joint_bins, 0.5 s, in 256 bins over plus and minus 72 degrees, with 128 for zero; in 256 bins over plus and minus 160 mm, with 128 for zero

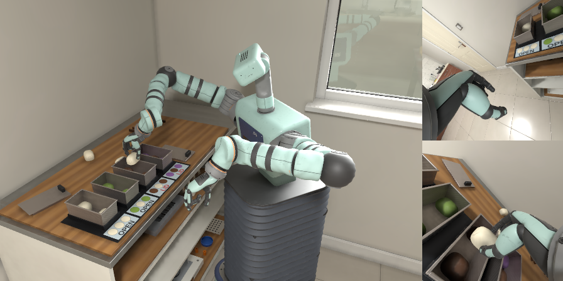R joints 118 58 -99 105 113 -111 155, 553 -189 135, 0 0 -100, 66 -75 0, 21, tips 12 16 105, 12 61 106, 5 37 55. L joints 117 99 -91 132 101 -78 85, 460 271 185, 0 0 -100, -100 0 0, 26, tips 13 -13 105, 12 -65 105, 6 -37 62. Torso joints 195. Base. Camera 765 1055 849, -36 -81 -47, -91 41 -1

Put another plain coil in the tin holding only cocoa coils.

122 126 127 129 122 132 131 18 128 128 128 128 128 128 128 128 128 128 128 128 128 128 128 128 80 128 128 128 128 128 128 128 128 128 128 128 128 128
